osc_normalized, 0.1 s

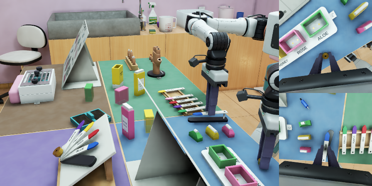R 467 -61 867, 0 0 -100, -33 -94 0, 17. L 502 215 836, 0 0 -100, -65 -76 0, 25. Base. Camera 1124 647 1342, -42 -82 -40, -89 46 -1

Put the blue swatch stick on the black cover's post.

[-0.004, -0.001, -0.020, 0.000, 0.000, 0.000, 1.00, 0.000, 0.000, 0.000, 0.000, 0.000, 0.000, 0.99, 0.000, 0.000, 0.000]
